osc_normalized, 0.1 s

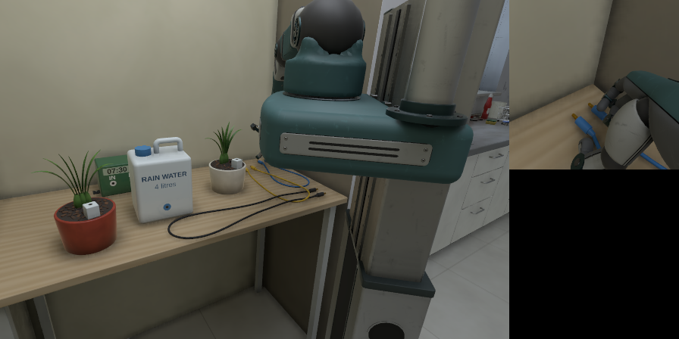R 255 -705 41, 47 -18 -87, -35 -94 0, 29, tips 16 17 107, 16 77 108, 6 44 74. Base. Camera 89 574 466, 14 -92 -35, -99 -17 4

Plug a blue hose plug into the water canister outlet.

[0.016, -0.055, -0.043, 0.000, 0.000, 0.000, 0.50, 0.007, 0.033, 0.001, 0.008, -0.033, 0.001, 0.000, 0.000, 0.000, 0.000, 0.000, 0.000]
